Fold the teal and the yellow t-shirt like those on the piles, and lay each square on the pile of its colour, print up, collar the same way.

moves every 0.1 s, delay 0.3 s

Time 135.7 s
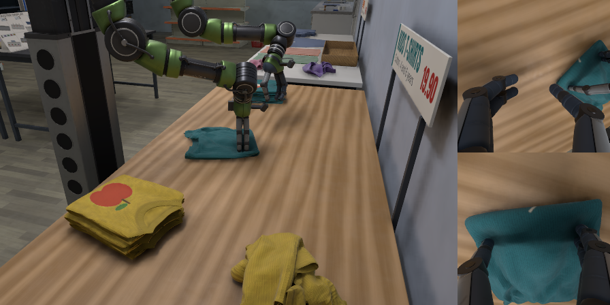C526 R512619514499600500500500400126t500425645i512574647m488574647e432533482 L541594555504596474430484430050t500534646i512467647m488467647e466532583

R506500483500516500500i500499500
R504500486500512500500m500500499
R503500491500508500500
hold
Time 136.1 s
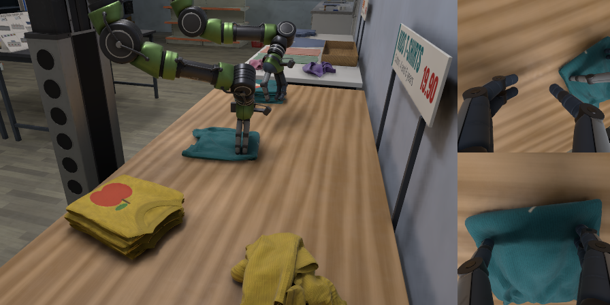C526 R514619508499600500481500402126t500425646i512574647m488574647e430534481 L541594555504596474430484430050t500534646i512467647m488467647e466532583

Ri500501500
hold
hold
hold
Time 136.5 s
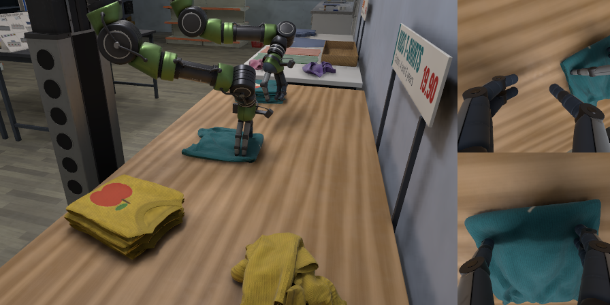C526 R515619506499600500474500403126t500425646i512574647m488574646e429534480 L541594555504596474430484430050t500534646i512467647m488467647e466531583

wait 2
Ri500501499
Rt500501500m500501501
Rt500501500
Rt500500499i500501500m500500501
Rt500499500
Rt500500501
Rm500499500
hold
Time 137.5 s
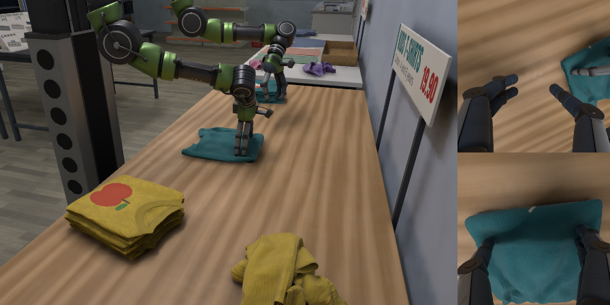C526 R515619506499600500474500403126t500425645i512575646m488575647e429534480 L541594555504596474430484430050t500534646i512467647m488467647e466532583

Rt500501500
Ri500499500
hold
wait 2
Rt500501500
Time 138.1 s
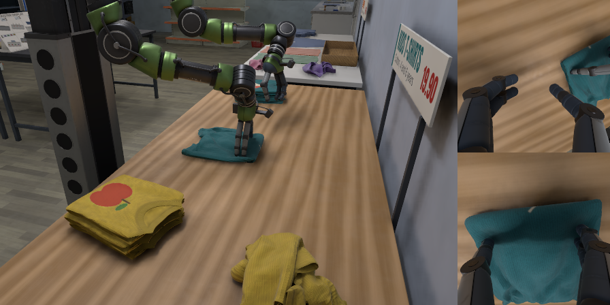C526 R515619506499600500474500403126t500425645i512574646m488574647e429534480 L541594555504596474430484430050t500534646i512467647m488467647e466532583

hold
hold
Rm500499499
hold
Ri500500501
hold
Rm500500501
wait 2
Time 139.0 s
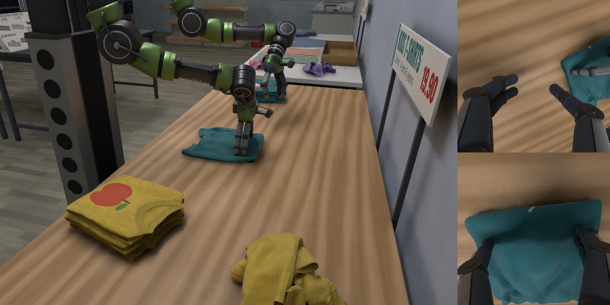C526 R515619506499600500474500403126t500425645i512574647m488574646e429534480 L541594555504596474430484430050t500534646i512467647m488467647e466532583

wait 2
R499497499t500508500i500493499m500493500 Lt500498500i500501500m500501500
R498493499t500513500i500488499m500488500 L498500498500500501500t500491498i500507499m500507499
R498488499500499499500t500512500m500488500 L497500497t500497500i500503500m500503500
R498484499t500512500i500489500m500489500 L496500495t500491498i500507499m500507499
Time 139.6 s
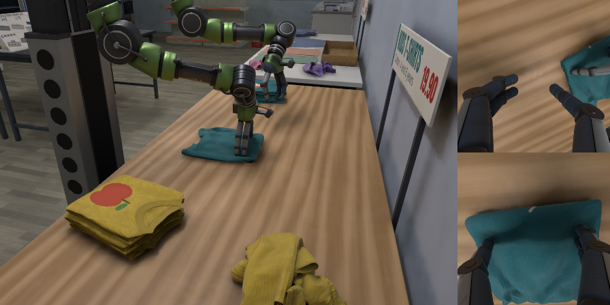C526 R515619506499600500474500403126t500425645i512574647m488574647e429534480 L541594555504596474430484430050t500534646i512467647m488467647e466532583

R499481499500498500500t500512500i500488500m500489500 L496500493t500481494i500515496m500515496
R499480498500497500500t500512500i500488500m500489500 L495501491500501499500t500497500i500503500m500503500
R499481496500495500500t500512500i500488500m500489500 L494502488501502499500t500507502i500496501m500496501
R499483494500493500500t500512500i500488500m500489500 L493503486501503499500m500492502
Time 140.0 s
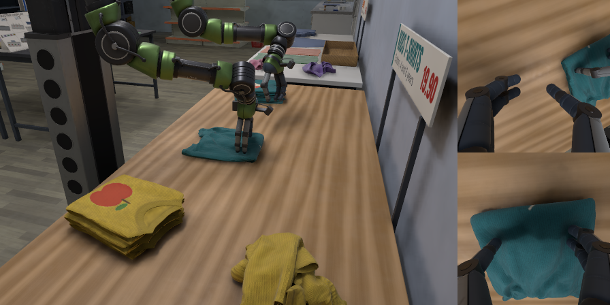C526 R515615506500600500475500403101t500441646i512559647m488559647e427535480 L541594554503596474430483430035t500526644i512473646m488474646e466532582

R499485491501492500500t500512500i500488500m500489500 L493503486501503499500
R499488490501491500500t500512500i500488500m500488500 L493502487501503500500i500498501
R500490489501490500500t500512500i500488500m500488500 L494502488502504500500
R500492489501490500500t500505500i500489500m500488500 L494502488502504500500
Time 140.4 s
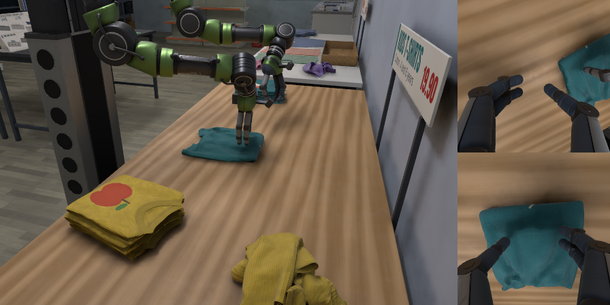C526 R515609505500600500480500402071t500456646i512544647m488545647e427535479 L539595550503597474429484432037t500527645i512473646m488473646e464532581

R500493489501490500500t500505500i500495500m500495500 L494502488502504500500
R499493489501490500500t500501500i500499500m500499500 L494502489502503500500
R500493489501490499500t500514497i500491498m500491498 L494502489502503500500
R500494489501490499500t500502500i500498500m500497500 L494502489502503500500
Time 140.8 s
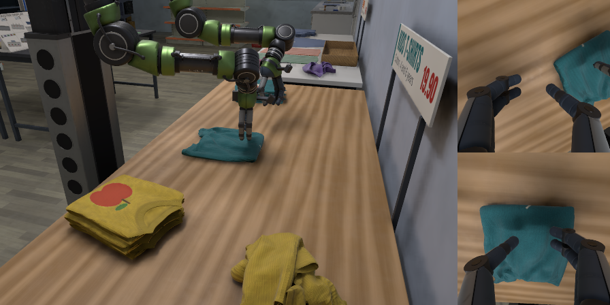C526 R515606501500600501491501400047t500467646i512531647m488531647e428535478 L538596546502597476426485434039t500529645i512472647m488472646e464532579

R500495488501491499500t500509498i500493499m500492499 L494502489502504500500
R500495488501491500500t500495501i500502501m500502501 L494502488502504500500
R500495489501490500500t500496501 L495502489502504501500
R500495489501490499500 L494502488502503501500
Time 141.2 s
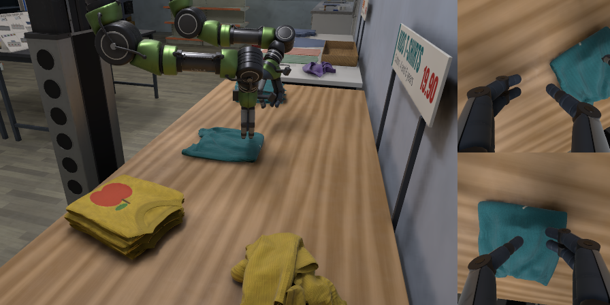C526 R515604498501600502503502400035t500475645i512526646m488526646e430534477 L536597542501598478424487437039t500529645i512472647m488472646e464532578

R500496489501490499500 L494502488502503501500
R500496489501490499500i500501500 L494501488502503500500
R500496489501490499500 L494501487502504500500
R500496489501490500500 L495501487502504501500
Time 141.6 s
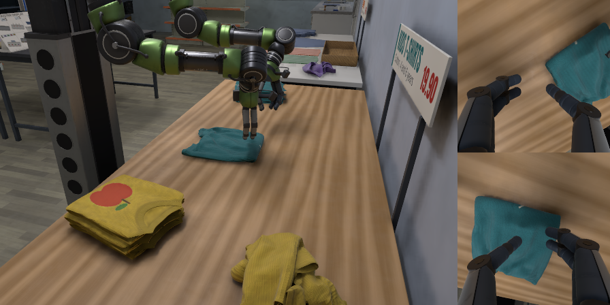C526 R515603494501600504513503401039t500471646i512527647m488528647e432533476 L535598539499598481421487440039t500529645i512472647m488472646e465532576

R500496489502491500500 L495502487502504501500
R501496489502491500500 L494502487503504501500
R501497489502491500500 L494502487503504501500
R501497489502490500500 L494501486503504501500
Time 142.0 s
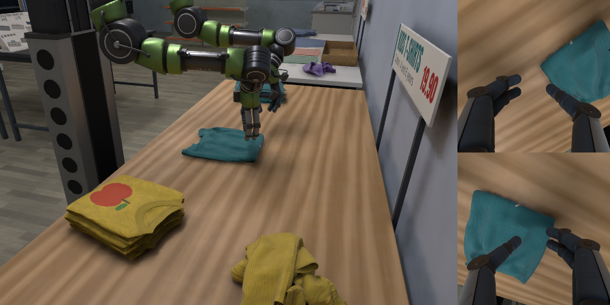C526 R516602490501600505525505403040t500471646i512528647m488528647e434532475 L533598535498599483419488443039t500529645i512472647m488472646e466531574

R501497489502490501500 L494501486503504502500
R501497489502490501500 L494501486503504502500
R501498489502490501500 L494501485503504502500
R501498489502491501500 L495501486502504502500
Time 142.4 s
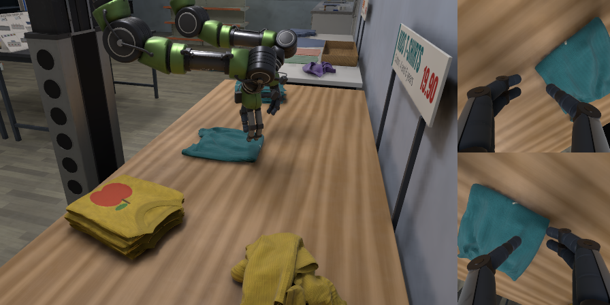C526 R516601487501600508535507407040t500471646i512528647m488528647e438531473 L531599530496599487416489446039t500529645i512472647m488472646e467530572

R501498491502492500500 L495501488502504501500
R500499493501494500500 L496500491502503501500
R500499496501496500500 L497500494
hold
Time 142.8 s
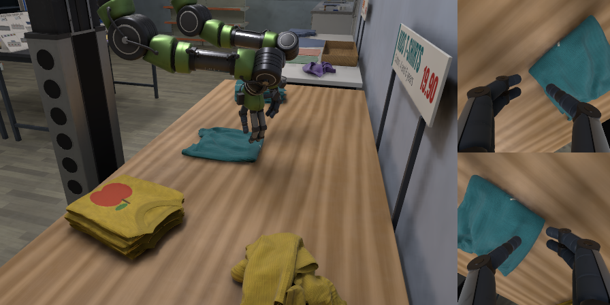C526 R517600483499599510545510411040t500471646i512528647m488528647e442529472 L530600526493599490414489450039t500529645i512472647m488472646e469529569

hold
hold
R499500500
R499505500e502505500 L499504500e502505499
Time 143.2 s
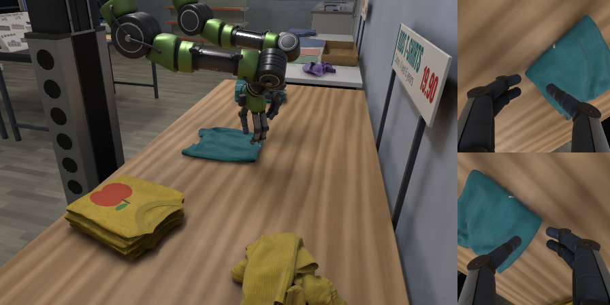C526 R517600482498599511549511413040t500471646i512528647m488528647e443528471 L529600524492599492413489451039t500529645i512472647m488472646e470528567

R499513500e502513500 L499513500e502513499
R499522500e502521500 L499522500e502521499
R499525500e502525500 L499526500e502525499
R499523500e502524500 L499523501e502524500
R499516500e502517500 L499515501e501517500
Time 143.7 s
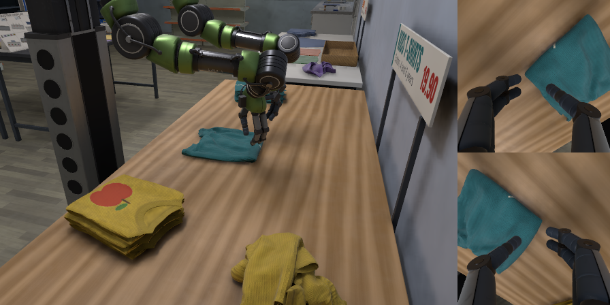C526 R517603482498599511549511413040t500471646i512528647m488528647e443532471 L529603524492599492413489451039t500529645i512472647m488472646e470531567

hold
hold
hold
L499500500
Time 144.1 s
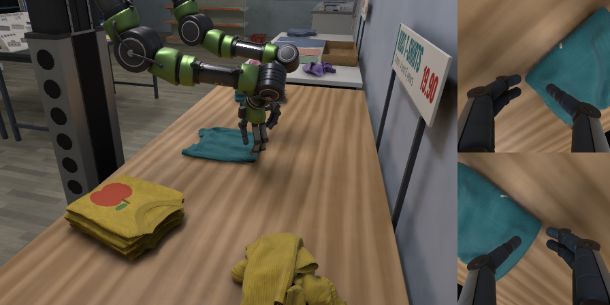C526 R518610482498599511549511413040t500471646i512528647m488528647e443538471 L529610524492599492413489451039t500529645i512472647m488472646e470538568

hold
hold
R499502501 L499503500
R499505503500500501500 L498506500500500501500
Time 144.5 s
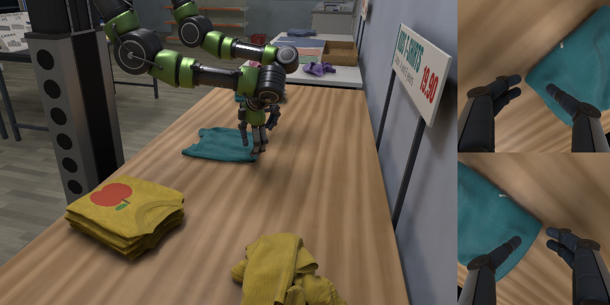C526 R517610482498599511549511413040t500471646i512528647m488528647e443538471 L529610524492599492413489451039t500529645i512472647m488472646e470538567

R500510504500500502500 L497511500
R501514505 L497514500501501502500
R501517505500500502500 L497517500
R501517505500500502500 L498517500501501502500
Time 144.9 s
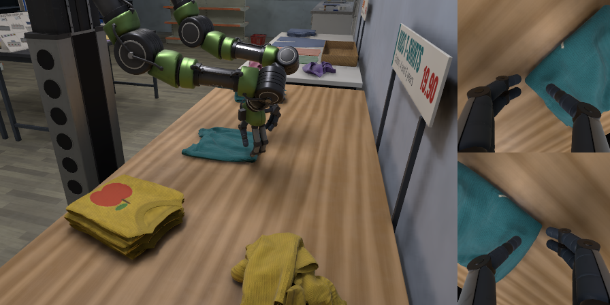C526 R517611482497599511549511413040t500471646i512528647m488528647e444538471 L529611524491599492413488451039t500529645i512472647m488472646e471538567

R500515505500500502500 L497515500
R500511504500500502500 L497511500
R500506503 L498506500
hold
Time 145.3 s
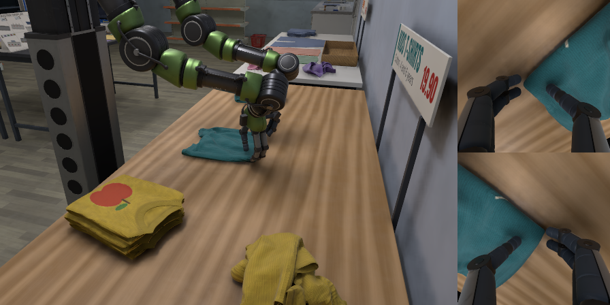C526 R518617484495599511548513413040t500471646i512528647m488528647e448536471 L529617524489599493413487452039t500529645i512472647m488472646e474536566

hold
hold
Lt500501501
hold
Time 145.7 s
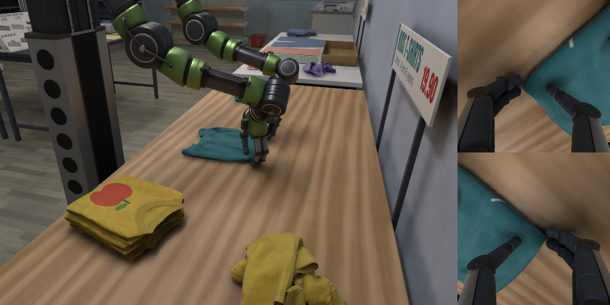C526 R518619485493599511548513413040t500471646i512528647m488528647e450534471 L528619523489599493413487452039t500528645i512472647m488472646e474536566

Rt500505500i500495500m500494500 L498500500500500501500t500496501i500506500m500504501
R498500501501500500500 Lt500495500
R498500502t500505500i500495500m500494500 L497500500t500494500i500506500m500505500
R498500502t500506500i500495500m500494500 L497500500500500501500t500494500i500506500m500506500
R498500503501500501500i500495500m500494500 L496500499t500494500i500506500m500506500
Rt500506500i500495500m500494500 L497501499499500501500t500494500i500506500m500506500
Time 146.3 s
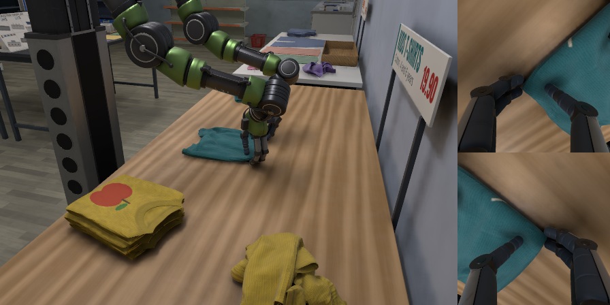C526 R518619485493599512548514413031t500475646i512523647m488523647e450534471 L528619523488599493413486452031t500525646i512477647m488476647e475535565

R498500503502500501500t500506500i500494500m500494500 L497501499499500501500t500494500i500506500m500506500
R497500502t500506500i500494500m500494500 L497501499499500502500t500493500i500506500m500506500
R497500502t500506500i500494500m500494500 L497500499t500493499i500506499m500506499
R497501502501500501500t500507499i500494499m500494499 L497501499t500498499i500506499m500506499
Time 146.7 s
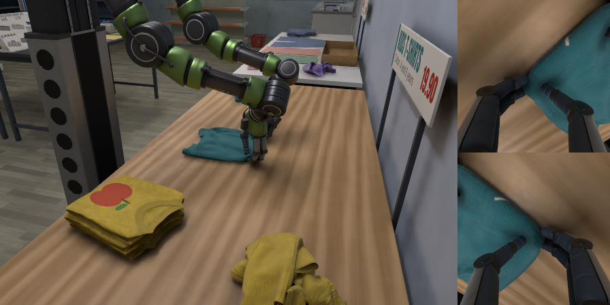C526 R518619486492599513548516414019t500481646i512518647m488516647e451534471 L527619523486599492414484452019t500520646i512484647m488482647e475535565

R498501503501500501500t500507499i500494499m500494499 L497501499499500501500i500506500m500506500
R498501503t500505499i500494499m500494499 L497501499i500505500m500505500
R498501503501500500500t500501499i500495500m500494500 L497501499499500501500i500505500m500505500
R497501502501500500500i500495500m500495500 L496501499i500506499m500506499
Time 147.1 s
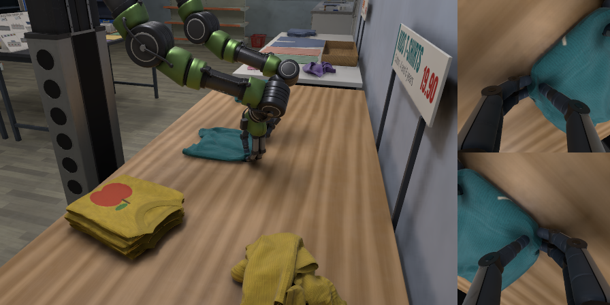C526 R517619486491598515548518414008t500486646i512512647m488510647e451534471 L526620523485598491414482452010t500516646i512490647m488489647e475535565

R497501502i500494500m500494500 L496501499500500501500i500506499m500506499
R497501501501500501500i500493499m500494499 L497500499500500501500i500506499m500506499
R498501501t500501500i500493499 Li500506499m500506499
Rt500501500i500492499 L498500500i500503499m500504499
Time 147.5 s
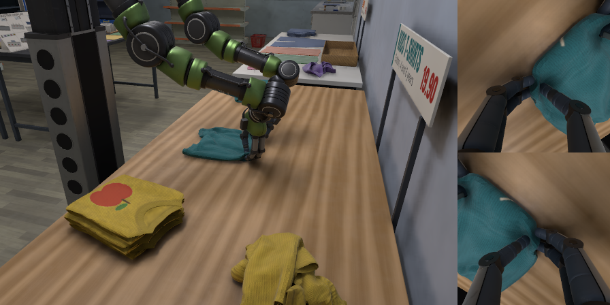C526 R517619487491598516548519414005t500485646i512509648m488506648e451534471 L526620522484598490414481452006t500517645i512494647m488493647e475535565

Rt500513495i500489495m500489495 Lt500487495i500511495m500510495
Rt500526487i500480489m500479489 Lt500474487i500520488m500519489
Rt500535479i500473483m500472483 Lt500467480i500526483m500525484
Li500526484
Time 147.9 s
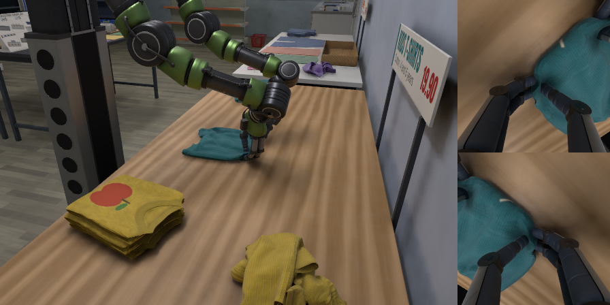C526 R517619487490598517548520414002t500485646i512504647m488502647e452533471 L525620522483598490414480452001t500515645i512497647m488497646e476535565

hold
Lt500469482
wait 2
R498497501500500497500 L499496500498500498500
R497492501501500494500 L499492501496500495500
R495486501501500489500 L497486502493501492500
R493480501502499485500 L495480502490501489500
R491476501503498483500 L494476503489502488500
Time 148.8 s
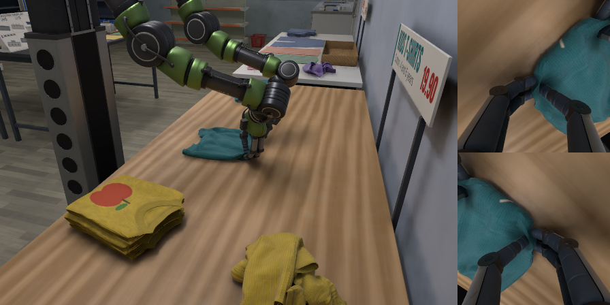C526 R517619487492598517548519414001t500485645i512504647m488502647e449535471 L526619522484598489414481453001t500515644i512497647m488497646e474536566

R490474501503496483500 L493475503489503487500
R490474501503496483500 L494475503489504487500
R491475502502495483500 L493475503489505487500
R491475502502495483500 L493475503489505487500
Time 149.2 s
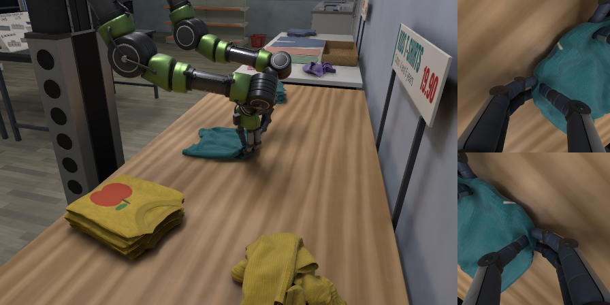C526 R515612488509598520552513416001t500485645i512504647m488502647e435542472 L524612523497598478411487456000t500515644i512497647m488497646e462542571

R490475502502494483500 L492475504489506487500
R489475502502494484500t500533480 L491475504489506487500
R489476502502493484500 L490475504490507487500
R489476502501493484500 L489476504490507487500
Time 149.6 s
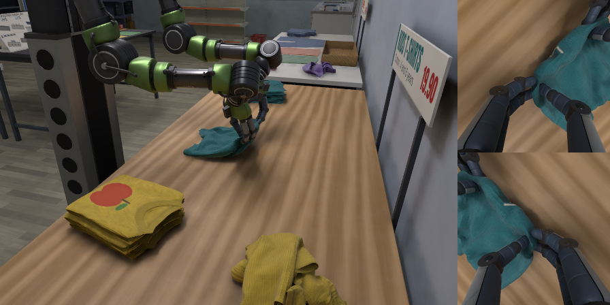C526 R513604488526594523559504419000t500486645i512504647m488502647e423546473 L523604523510594466407496462000t500514644i512497647m488497646e452546576

R490477502500493484500 L490476504491507486500
R490476502500493484500 L490477504491507486500
R490476502499493484500 L490476503492508486500
R490475502499493483500 L490476503493508486500
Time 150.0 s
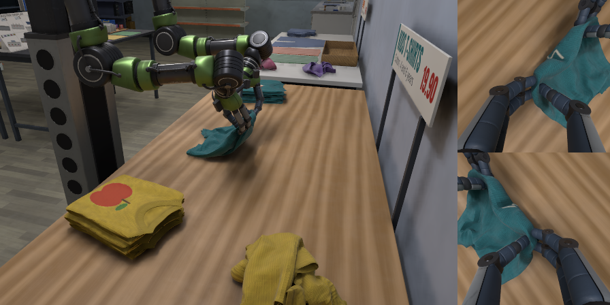C526 R510596489541587527565494424000t500486645i512504647m488502647e413548475 L520596524520587455405506470000t500514644i512497647m488497646e442548579

R490475502498493483500 L491475503493507485500
R491475502497493484500 L491474504494506485500
R491474502497493484500 L492474503494506484500
R492474502496494484500 L492474503494506484500
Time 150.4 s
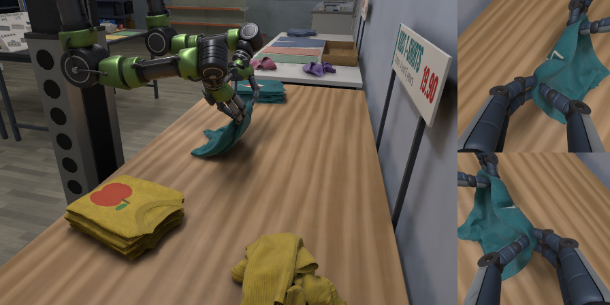C526 R507588489554579530568481429000t500486645i512504647m488502647e404549476 L517588525529579446405519477000t500514644i512497647m488497646e435549582

R492474501496494484500 L492474503495507484500
R493474501495494484500 L492474503495506484500
R492473501495494484500 L493473503496506484500
R493473502494495484500 L494473502496505483500
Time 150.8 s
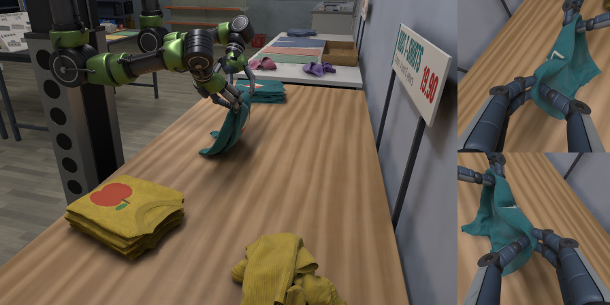C526 R505579490565569532568465436000t500486645i512504647m488502647e397549477 L515579526539569438408535481000t500514644i512497647m488497646e427549584

R493473502494495484500 L494473502497505484500
R494477502494496486500 L494477502498504486500
R495481501495497489500 L495482502499503489500
L497489501499502493500
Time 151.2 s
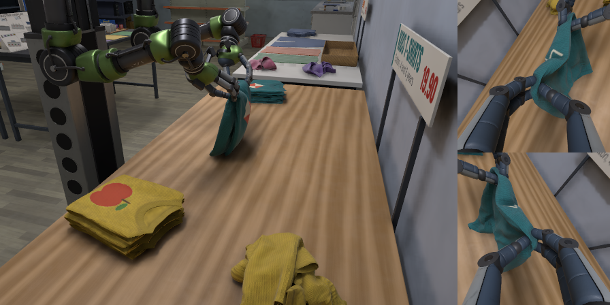C526 R503570490574558532564450442000t500487644i512504647m488501647e390548479 L513570526546558433415551485000t500514644i512497647m488497646e421548585

R498494500
R499498500
L499499500500500499500
hold
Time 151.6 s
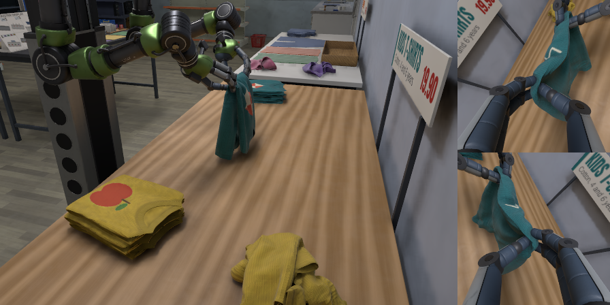C526 R502566491579553532561441446000t500488644i512503646m488501647e387548479 L512566527550553431420559487000t500514644i512497647m488497646e417548586

hold
hold
hold
hold
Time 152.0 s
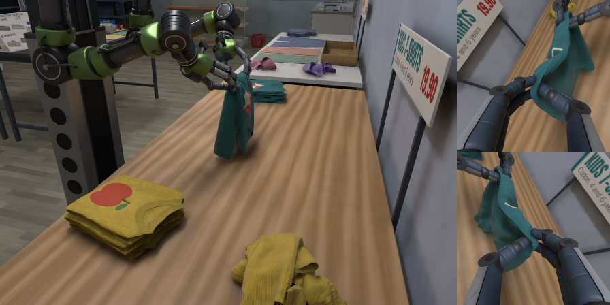C526 R502565491579552532561441446000t500488644i512503646m488501647e387548479 L513566527550552431420559487000t500514644i512497647m488497646e417548586

hold
hold
hold
hold
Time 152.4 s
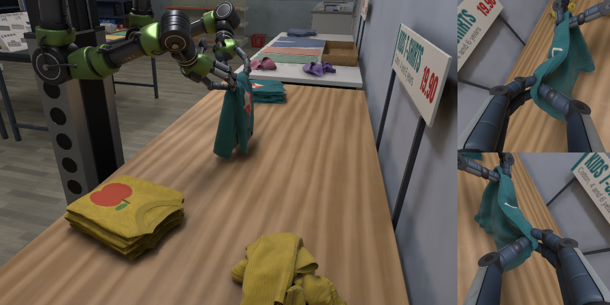C526 R502565491579553532561441446000t500488644i512503646m488501647e387548479 L512566527550552431420559487000t500514644i512497647m488497646e417548586

hold
hold
hold
hold
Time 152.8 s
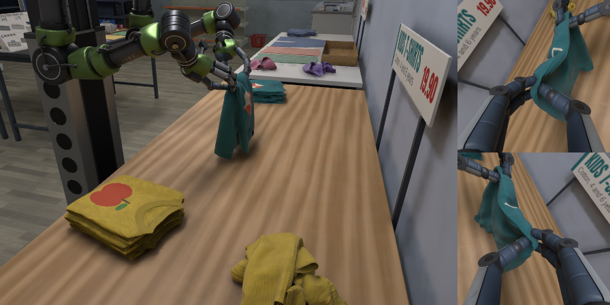C526 R502566491579553532561441446000t500488644i512503646m488501647e387548479 L512566527550552431420559487000t500514644i512497647m488497646e417548586

hold
hold
hold
hold
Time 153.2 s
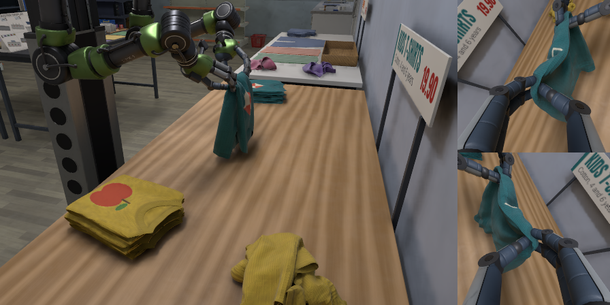C526 R502566491579553532561441446000t500488644i512503646m488501647e387548479 L513566527550552431420559487000t500514644i512497647m488497646e417548586

hold
hold
hold
hold
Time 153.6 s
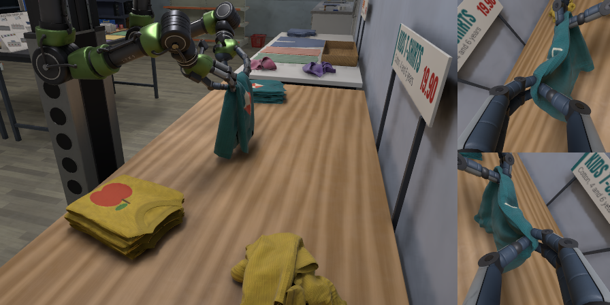C526 R502566491579553532561441446000t500488644i512503646m488501647e387548479 L512566527550552431420559487000t500514644i512497647m488497646e417548586

R499498500 L499498500
R499493500e500494500 L499492500e501494500
R499484500e500485500 L499484500e501485500
R499474500e501477500 L499474500e501477500
R499467500e502473500 L499468501e502473499
R499467500e502472500 L499467501e502472499
R499469501e501472500 L499469501e501472500
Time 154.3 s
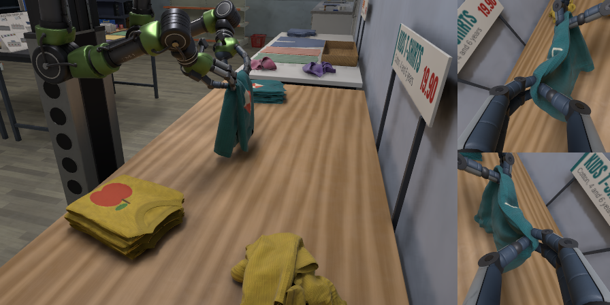C526 R502563491579553532561441446000t500488644i512503646m488501647e387544479 L513563526550552431420559487000t500514644i512497647m488497646e417545586

R499471501e500472500 L499471500e501472500
R499471501e500472500 L499471500e500472500
R498474500e499472500 L498474500e499472500
R498481500e498475500 L498481500e498475500
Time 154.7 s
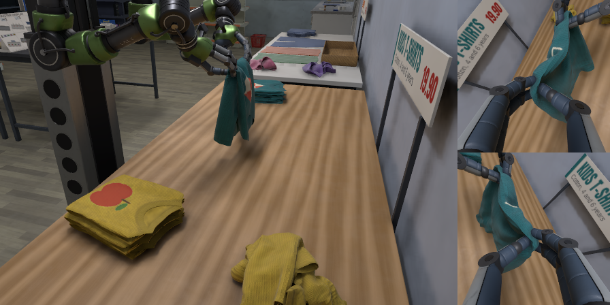C526 R502552491579553532561441446000t500488644i512503646m488501647e388535479 L513552527550552431420559487000t500514644i512497647m488497646e418535586

hold
hold
hold
hold
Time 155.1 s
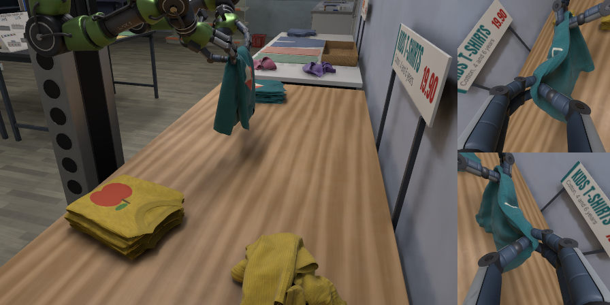C526 R502545491579553532561441446000t500488644i512503646m488501647e387527479 L513545526550552431420559487000t500514644i512497647m488497646e417527586

hold
hold
R500499500498498499500 L500499501501502499500
R502499499496496498500 L502499500502503497500
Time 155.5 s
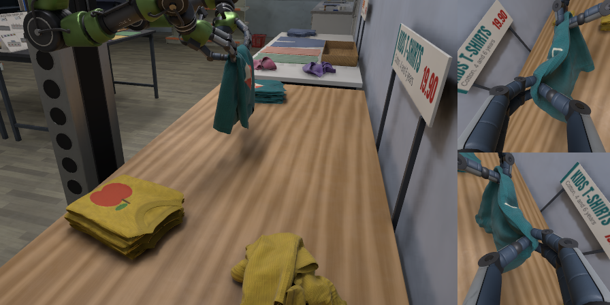C526 R502544491579553532561441446000t500488644i512503646m488501647e387527479 L512544526550552431420559487000t500514644i512497647m488497646e417527586

R504499498493494497500 L505499500504505495500
R506499497491492497500 L507499499506507493500
R507499496490492497500 L507499500507508492500
R507499496490492497500 L507499500507509492500
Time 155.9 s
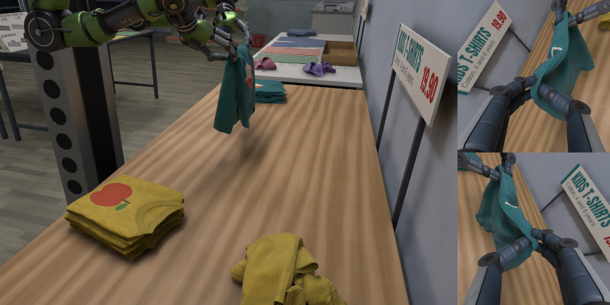C526 R503544490579552533561439450000t500488644i512503646m488501647e388527479 L513544526550552431422561490000t500514644i512497647m488497646e418527586

R507499496490492497500 L508499500507509492500
R506498497489491496500 L508499500507508491500
R506499497489491496500 L508499499507508491500
R506499496489491496500 L507499499506508491500
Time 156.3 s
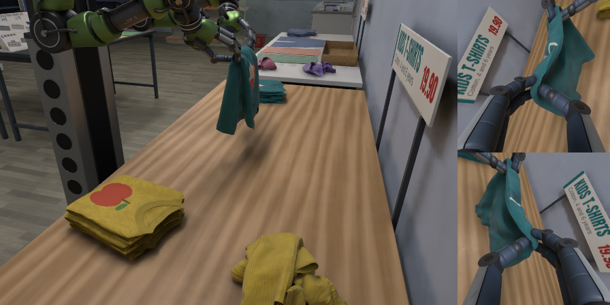C526 R506544489578553534563432463000t500488644i512503646m488501647e392527478 L516544526548554430427568503000t500514644i512497646m488498645e422527585

R507499496490492496500 L507499499506509491500
R507499496490492497500 L508499500506509492500
R507499496490492497500 L508499500507509491500m500523486
R507499496490491497500 L508498500507508492500
